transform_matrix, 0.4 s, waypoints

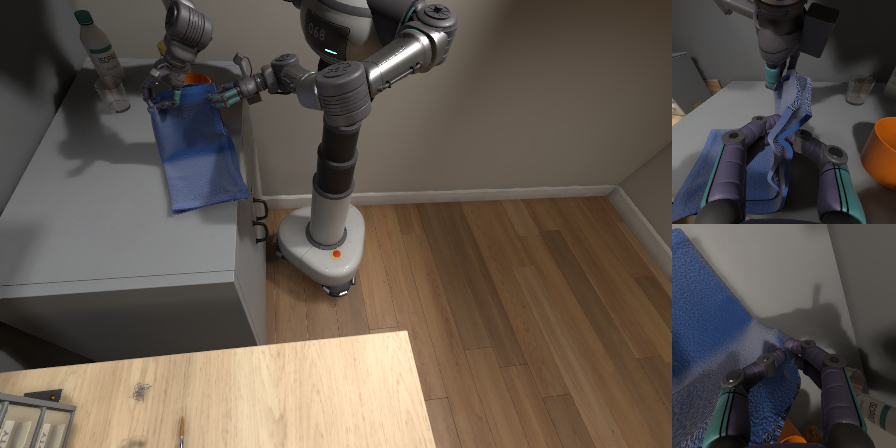R 420 -186 1038, 53 -25 -81, 38 -79 49, 0, tips 0 -4 93, 8 6 95, -8 7 95. L 327 -130 1037, 83 -51 -22, -55 -82 -16, 0, tips 0 5 93, 8 -6 95, -8 -7 95. Camera 676 415 1480, -50 -28 -82, -61 79 10
right matrix: 0.760 0.379 0.528 0.420 0.566 -0.786 -0.250 -0.186 0.320 0.488 -0.812 1.038; gripper: 0.000; thumb: 0.000 -0.004 0.093; index: 0.008 0.006 0.095; middle: -0.008 0.007 0.095
left matrix: 0.095 -0.549 0.830 0.327 -0.256 -0.819 -0.513 -0.130 0.962 -0.164 -0.219 1.037; gripper: 0.000; thumb: 0.000 0.005 0.093; index: 0.008 -0.006 0.095; middle: -0.008 -0.007 0.095

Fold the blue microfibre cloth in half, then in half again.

right matrix: 0.713 0.459 0.530 0.424 0.656 -0.704 -0.273 -0.169 0.247 0.542 -0.803 1.021; thumb: 0.000 0.011 0.083; index: 0.008 -0.007 0.088; middle: -0.008 -0.008 0.087
left matrix: 0.256 -0.479 0.840 0.334 -0.028 -0.872 -0.489 -0.107 0.966 0.101 -0.237 1.021; thumb: 0.000 -0.011 0.083; index: 0.008 0.008 0.087; middle: -0.008 0.006 0.088
